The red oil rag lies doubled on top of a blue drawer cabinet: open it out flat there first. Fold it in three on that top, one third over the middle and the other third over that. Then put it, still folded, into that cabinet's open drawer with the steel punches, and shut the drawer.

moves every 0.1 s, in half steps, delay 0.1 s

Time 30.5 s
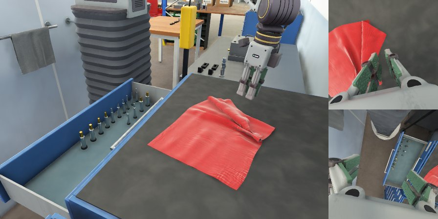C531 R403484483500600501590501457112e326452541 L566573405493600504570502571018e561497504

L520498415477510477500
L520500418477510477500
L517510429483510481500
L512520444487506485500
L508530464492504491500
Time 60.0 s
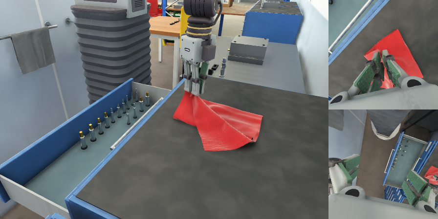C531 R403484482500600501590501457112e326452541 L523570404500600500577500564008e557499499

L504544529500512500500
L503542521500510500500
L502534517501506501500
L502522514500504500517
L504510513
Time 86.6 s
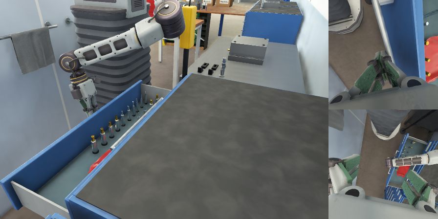C531 R403484483500600501590501457112e326452541 L429625451525596488587472458000e507533473

L573500467491500481500
L574500466491500481500
L573500467491500481500
L573500467491500481500
L571500466491500481500
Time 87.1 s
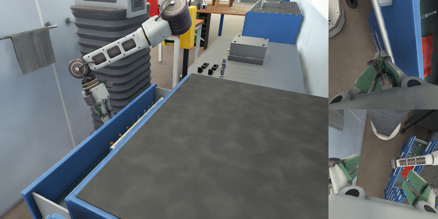C531 R403484483500600501590501457112e326452541 L448626442541589481580455461000e512530474

L570498467490498482500e510490499
L568498468491498484500
L565498471492500483500
L560498474494500487500
L554498476495500491500
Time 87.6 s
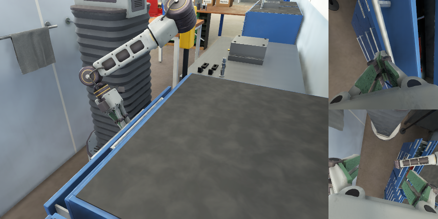C531 R403484482500600501590501457112e326452541 L465626434555580474572440466000e516528474

L549496477497500494500
L546496480
L543496483497500497500
L538496485e511490501
L528496489
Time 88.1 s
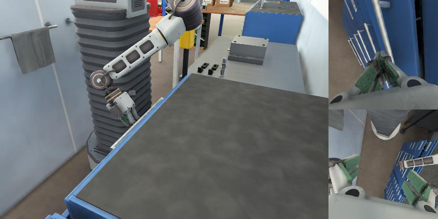C531 R403484482500600501590501457112e326452541 L478627428558577472569436467000e522527476

L522494491500500497500
L510494496
L501496501
hold
hold
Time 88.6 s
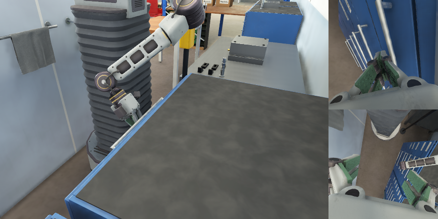C531 R403484482500600501590501457112e326452541 L482626426559576472569435467000e524525476

hold
hold
hold
hold
L501496501
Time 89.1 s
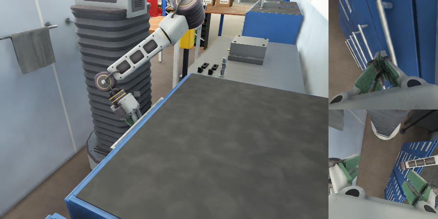C531 R403484482500600501590501457112e326452541 L482626426559576472569435467000e524525476

L503496500
L507496499
L509496498
L510498496
L509498498
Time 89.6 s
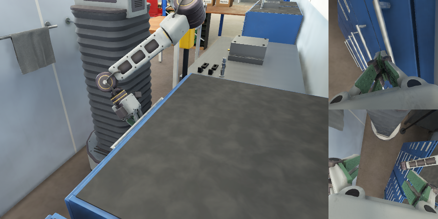C531 R403484482500600501590501457112e326452541 L483626425559576472569435467000e525525477

L509496498
L513496496
L516498494
L500496503500500500500
hold
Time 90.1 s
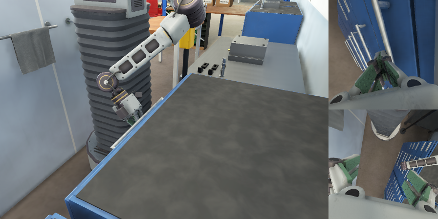C531 R402484483500600501590501457112e326452541 L484627425558576473569436467000e525525477

R500498503
hold
R497496505 L501498501
hold
L497496503
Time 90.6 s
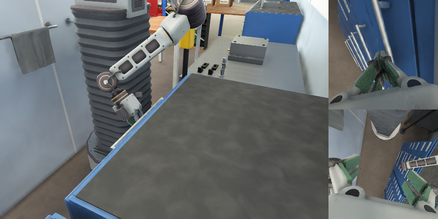C531 R403484483500600501590501457112e326452541 L484627425558576473569436467000e525525477

R500498503 L482492510
L465486518500500500510
L450480526499500501506
L445474528500500503519
L447464528505500509500
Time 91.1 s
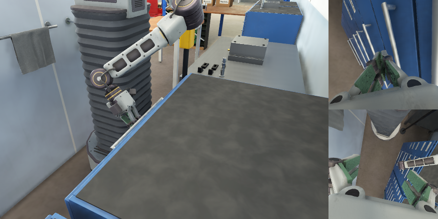C531 R403484482500600501590501457112e326452541 L476624429558577472569436467002e523526476

L456456523508500515536
L469450517509500519500
L479450513510500520529e523472501
L484450512510500520500
L482452510509500522532
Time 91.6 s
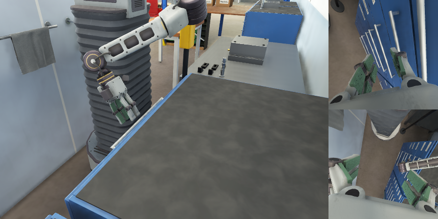C531 R403484482500600501590501457112e326452541 L467613433545586478578450462055e526521476

L482452510510498520500
L482450510510498520531
L482450510510500520500
L484452509510500520526
L485456508509500519500
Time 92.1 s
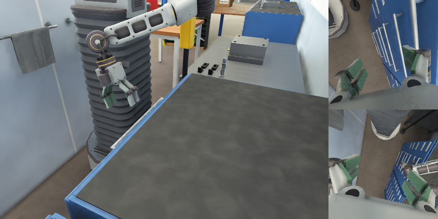C531 R403484482500600501590501457112e326452541 L462600435528595487586469459101e535515479

R498498504 L488464508508500515500
L494480505504500507500
L497492503
hold
hold
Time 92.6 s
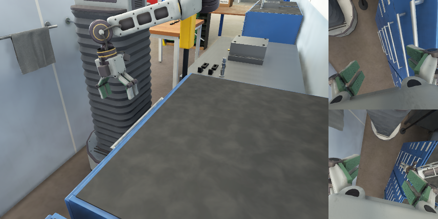C531 R403484482500600501590501457112e326452541 L460595436519598491588479458112e538512481

hold
hold
hold
L503498503
hold
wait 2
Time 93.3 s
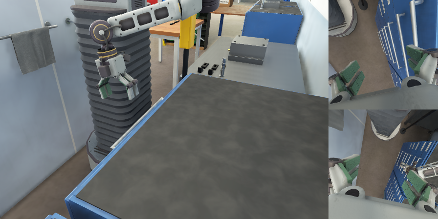C531 R403484482500600501590501457112e326452541 L461595436519598491588479458112e538512481

hold
hold
hold
hold
hold
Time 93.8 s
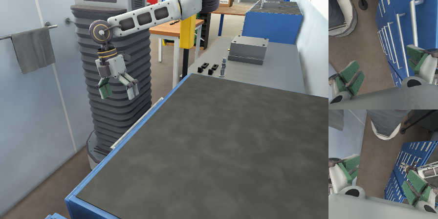C531 R403484482500600501590501457112e326452541 L461595436519598491588479458112e538512481

hold
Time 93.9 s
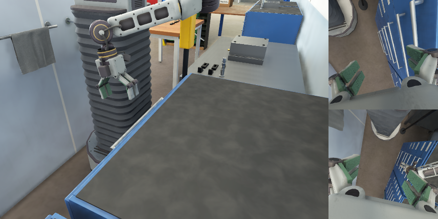C531 R403484482500600501590501457112e326452541 L461595436519598491588479458112e538512481

hold
hold
hold
hold
hold
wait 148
done
